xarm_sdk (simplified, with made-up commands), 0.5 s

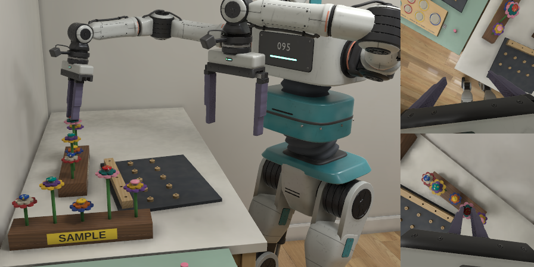R 575 -491 182, 17 0 -99, 3 -100 0, 21. L 459 139 282, 0 0 -100, 17 -99 0, 128. Camera 1198 937 602, -60 -74 -30, -78 62 1
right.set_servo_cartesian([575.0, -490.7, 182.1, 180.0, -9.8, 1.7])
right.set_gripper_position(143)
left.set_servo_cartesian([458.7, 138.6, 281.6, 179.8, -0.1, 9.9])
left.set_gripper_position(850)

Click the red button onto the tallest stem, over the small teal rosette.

right.set_servo_cartesian([574.5, -491.9, 174.1, 180.0, -9.2, 1.7])
right.set_gripper_position(84)
left.set_servo_cartesian([459.8, 137.8, 281.1, 179.9, 0.0, 9.9])
